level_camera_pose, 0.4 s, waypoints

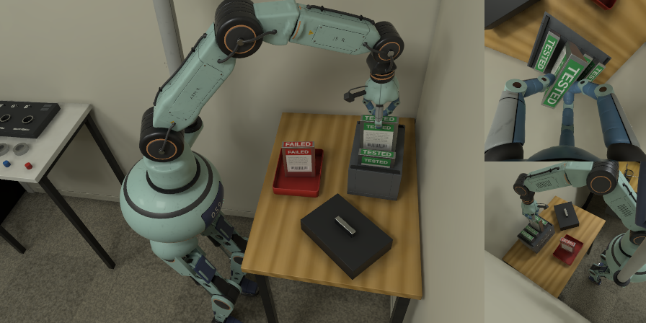R 266 801 861, 6 100 5, 30 -7 95, 16, tips 0 -26 146, 6 10 141, -5 10 141. Base. Camera 1862, -11 73 68, 99 16 0
R567700465506600505530493595016t500500500i500500500m500500500 B500500500

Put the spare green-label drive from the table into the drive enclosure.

R568702467503600502530497595001t500534481i480481480m520481480
